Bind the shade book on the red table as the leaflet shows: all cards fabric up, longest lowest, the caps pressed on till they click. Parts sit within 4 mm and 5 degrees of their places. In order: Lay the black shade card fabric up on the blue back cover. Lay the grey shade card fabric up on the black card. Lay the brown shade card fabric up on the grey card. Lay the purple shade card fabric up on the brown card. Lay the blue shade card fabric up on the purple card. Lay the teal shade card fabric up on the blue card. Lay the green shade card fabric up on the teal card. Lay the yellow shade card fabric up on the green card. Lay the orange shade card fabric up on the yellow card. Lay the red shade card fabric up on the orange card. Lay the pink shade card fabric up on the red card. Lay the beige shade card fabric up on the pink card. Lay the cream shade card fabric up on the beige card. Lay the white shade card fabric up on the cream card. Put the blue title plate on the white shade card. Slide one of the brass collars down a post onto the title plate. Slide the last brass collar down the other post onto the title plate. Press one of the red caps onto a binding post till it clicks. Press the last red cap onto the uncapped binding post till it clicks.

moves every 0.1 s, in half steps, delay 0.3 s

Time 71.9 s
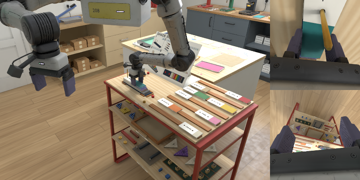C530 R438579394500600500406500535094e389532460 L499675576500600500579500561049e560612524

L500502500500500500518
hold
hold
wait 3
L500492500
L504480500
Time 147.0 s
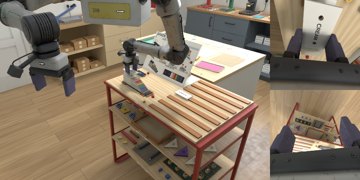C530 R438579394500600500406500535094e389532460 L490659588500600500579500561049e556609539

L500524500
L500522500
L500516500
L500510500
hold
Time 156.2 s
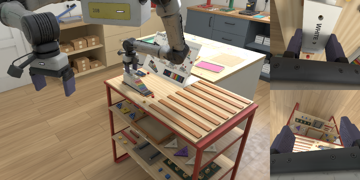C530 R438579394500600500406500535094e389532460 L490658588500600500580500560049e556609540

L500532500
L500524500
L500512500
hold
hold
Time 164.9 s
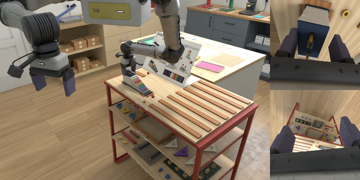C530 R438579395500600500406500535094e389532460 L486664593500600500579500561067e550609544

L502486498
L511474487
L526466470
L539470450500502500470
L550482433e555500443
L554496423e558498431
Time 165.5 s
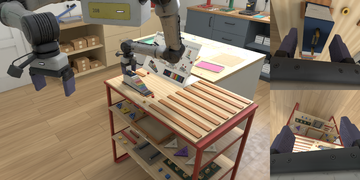C530 R438579395500600500406500535094e389532460 L487661592500600500579500561067e552609543

L553504417
L547510415
L541516414
L531520410
L525524408
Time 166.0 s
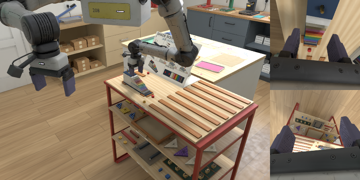C530 R438579394500600500406500535094e389532460 L501657572500600500580500560049e570607524

L517530407
L511534407
L505534414e510492437
L506534426e505492444
L505532446
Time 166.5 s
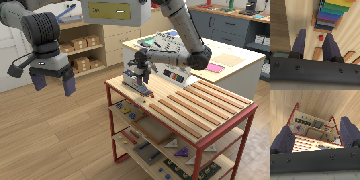C530 R438579395500600500406500535094e389532460 L508663549500600500580500560037e578604509

L502526470
L501518488
hold
hold
hold
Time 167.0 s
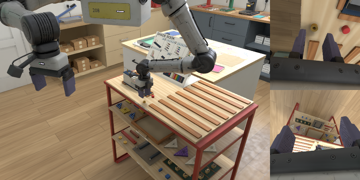C530 R438579394500600500406500535094e389532460 L509672531500600500580500560037e579602497

L500510500
L500520500
L498532500
L500538502
L500534502
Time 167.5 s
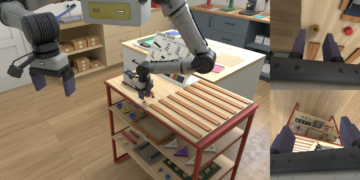C530 R438579394500600500406500535094e389532460 L509674531500600500580500560037e579602497

L500524500
L500512500
hold
hold
L500498500500500500463
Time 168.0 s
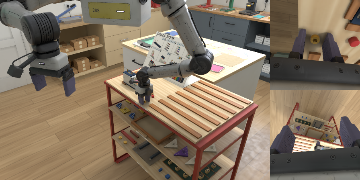C530 R438579394500600500406500535094e389532460 L509682531500600500580500560037e577604498

hold
L500500500
hold
hold
hold
L500498500
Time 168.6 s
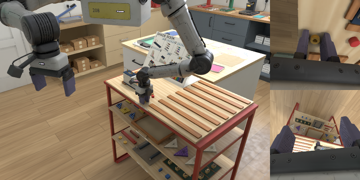C530 R438579394500600500406500535094e389532460 L509682531500600500580500560022e576604498

L500488500
L498474504
L495452516
L488436531
L479436551
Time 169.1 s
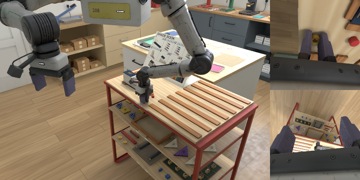C530 R438579394500600500406500535094e389532460 L509681531500600500580500560017e577604498

L472444570
L465454584
L463460592
L461464594
L461466594e452516571
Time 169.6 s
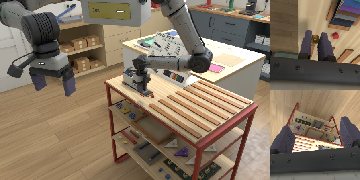C530 R438579394500600500406500535094e389532460 L504665544500600500580500560017e574606509

L461468594e450512571
L461472596e450506575
L462476598e448502577
L461484596
L463496590
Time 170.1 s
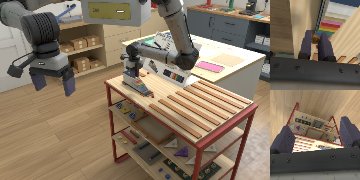C530 R438579394500600500406500535094e389532460 L493655571500600500580500560017e561610529

L468506578
L479514551
L491518527
L498514508
hold
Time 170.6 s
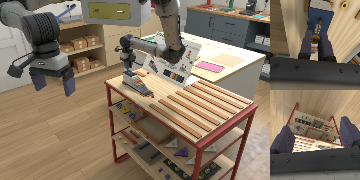C530 R438579395500600500406500535094e389532460 L484653593500600500580500560017e550609545

L500500500
hold
L500500500
L500504498
L498508498
L498512498
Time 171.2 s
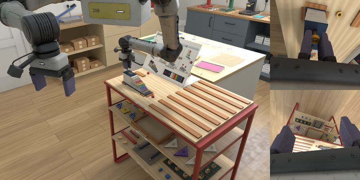C530 R438579394500600500406500535094e389532460 L483656597500600500580500560017e548608547

L500512500
L500514500
L500516500
L500516500
L500514500
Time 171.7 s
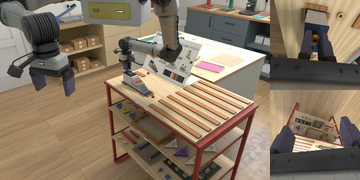C530 R438579395500600500406500535094e389532460 L483658597500600500580500560017e547608546

L500510500
L498506500
hold
hold
hold
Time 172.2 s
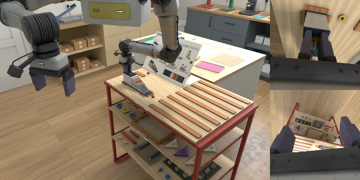C530 R438579394500600500406500535094e389532460 L483662597500600500580500560017e547609546

L500500500500500500520
hold
hold
hold
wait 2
L500492500
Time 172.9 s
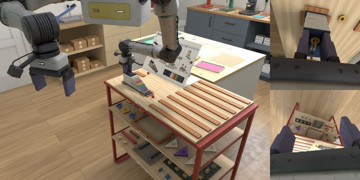C530 R438579394500600500406500535094e389532460 L483662597500600500580500560035e547609546

L500480500
L502464502500494502500
L504446504498486502500
L506450508498476502500
L509474512498470502500e513486519
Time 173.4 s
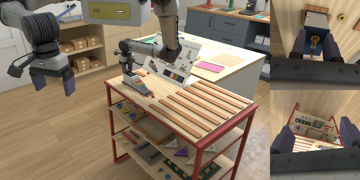C530 R438579394500600500406500535094e389532460 L483659597500600500579500561037e548608547

L509496512498466502500e511488515
L509504512498464502500
L509506512498464504500
L509506512498462504500
L511506511500462504500
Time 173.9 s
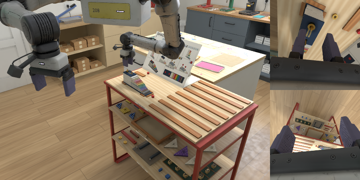C530 R438579394500600500406500535094e389532460 L485651599498600499563502577037e551605551

L511506511500464504500
L511506511498464504500
L509506512498464504500
L509508514500464504500
L509508512500464504500e509490510
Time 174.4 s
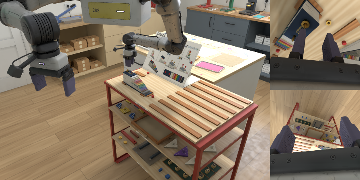C530 R438579394500600500406500535094e389532460 L488653602495600496529505596037e556600557

L509506512500464506500
L509506512500464506500
L509506512502464506500
L509506512502466506500
L511506511500466504500
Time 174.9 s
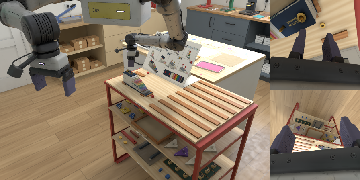C530 R438579394500600500406500535094e389532460 L490655606492600494494506600037e559596561

L511506513500464504500
L509510512502464506500
L509516512502464506500e502496506
L509534510502468506500e492502502
L504560508502474506500e480510499
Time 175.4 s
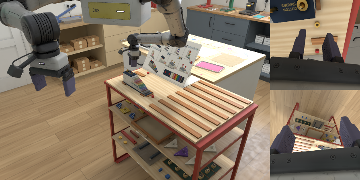C530 R438579395500600500406500535094e389532460 L493657609490599492460503592037e561592565

L504566504500484502500e474514495
L500548502500494500500
L500526502
hold
L500502500
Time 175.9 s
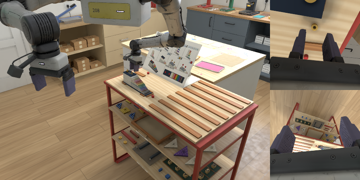C530 R438579394500600500406500535094e389532460 L494670611488599490440501580037e556595565

L500500500
hold
L500504500
L500514500
L500526498
L500538498
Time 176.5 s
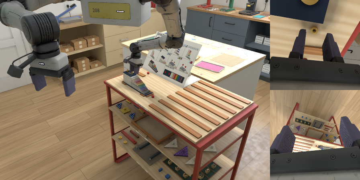C530 R438579394500600500406500535094e389532460 L494672611488599491440500580037e556595564

L500538500
L500530500
L500518500
hold
hold
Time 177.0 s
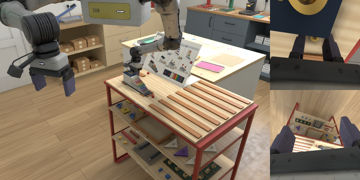C530 R438579395500600500406500535094e389532460 L494681611488599490440500580037e551597564

L500500500502500500463
hold
hold
hold
hold
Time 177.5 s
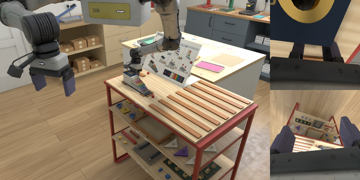C530 R438579394500600500406500535094e389532460 L494682611488599491440500580037e550597563

hold
hold
hold
L500498500
L500486500
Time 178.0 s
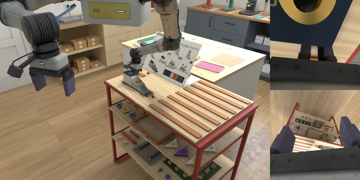C530 R438579394500600500406500535094e389532460 L494682611488599491440500580017e550597563

L500472500500502500500
L502448496500508500500
L500428492498514500500
L499418488500522498500e540490492
L497420484500530496500
L495440478500534498500
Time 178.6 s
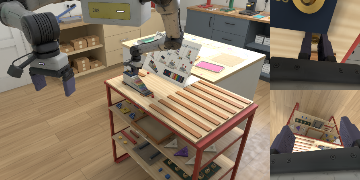C530 R438579395500600500406500535094e389532460 L494675610488599492442500581016e555596564

L497460482500536498500
L497476480500536498500
L497484480500536498500
L497492480500536498500
L497496480500536498500
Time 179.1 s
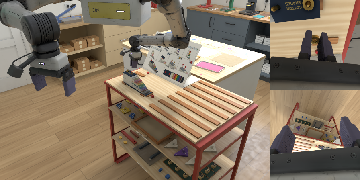C530 R438579394500600500406500535094e389532460 L494656606488599496470500595016e564595559

L497496480500534500500e498520472
L497496480500534500500
L497498480502536500500
L497498482502536500500
L497498480500534500500
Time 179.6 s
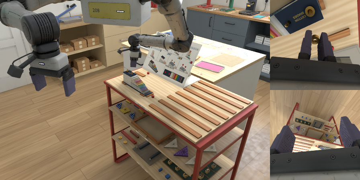C530 R438579394500600500406500535094e389532460 L493654600489599500504501600016e564599552

L497496482500534500500
L497496480502536500500
L497498480502536500500
L497498480500534502500e490518465
L497496480500534502500
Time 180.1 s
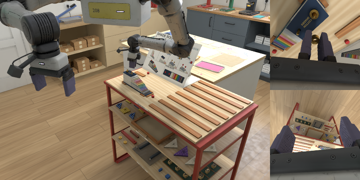C530 R438579395500600500406500535094e389532460 L492653595490599505537499593016e564603545

L497496480502536502500
L497498482502534502500
L497502484502530502500
L497506486500528502500
L497512488500520502500
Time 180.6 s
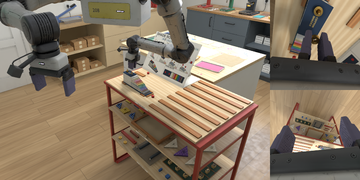C530 R438579394500600500406500535094e389532460 L491653590491599509564499577016e562607538

L500514494502510502500
L500510498
L500504500500502500500
hold
hold
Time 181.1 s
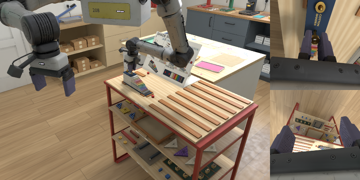C530 R438579394500600500406500535094e389532460 L491655586491599512579500561016e560610531

L500504500
L500508502
L500512500
L500512500
L500514500
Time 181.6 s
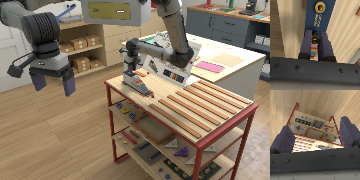C530 R438579394500600500406500535094e389532460 L491656586491599512580500561016e560610531

L500516500
L500516500
L500512500
L500510500
L500508500
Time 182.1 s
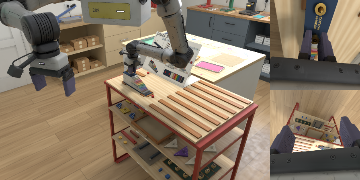C530 R438579394500600500406500535094e389532460 L491660586491599512580500561016e559610530

hold
hold
hold
L500500500500500500521
hold
